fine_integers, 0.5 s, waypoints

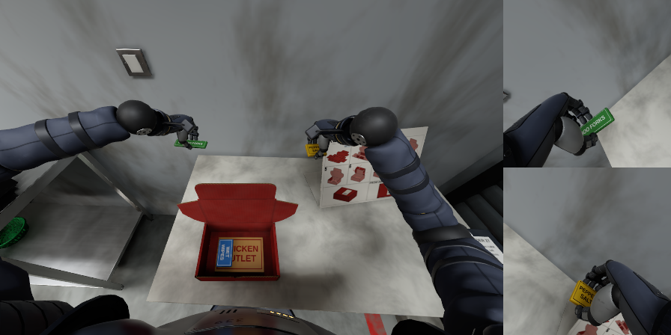R 540 -170 284, 17 3 -99, 98 14 17, 40, tips 15 18 125, 21 73 125, 4 73 125, -13 74 122, -27 69 109. L 567 242 265, 16 -2 -99, -98 14 -16, 25, tips 15 -26 124, 21 -66 125, 4 -66 125, -13 -63 122, -28 -63 109. Base. Camera 128 5 646, 66 4 -75, 6 -100 0
53979,-16975,28383,19808,22860,1984,4033,1480,1792,12458,2114,7312,12546,417,7338,12532,-1261,7353,12174,-2736,6911,10949,56748,24214,26536,-19873,22846,-1858,2470,1526,-2643,12406,2145,-6614,12510,440,-6612,12530,-1274,-6327,12165,-2757,-6271,10931,0,0,0

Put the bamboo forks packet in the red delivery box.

53960,-17021,28392,19805,22850,1988,2554,1655,3293,12159,2114,6537,12423,424,6877,12423,-1254,7218,12153,-2735,6896,10948,54039,24976,28439,-19824,22792,-1934,979,1638,-3932,12120,2108,-5903,12320,375,-6182,12402,-1205,-6334,12103,-2763,-6265,10932,-4,0,0
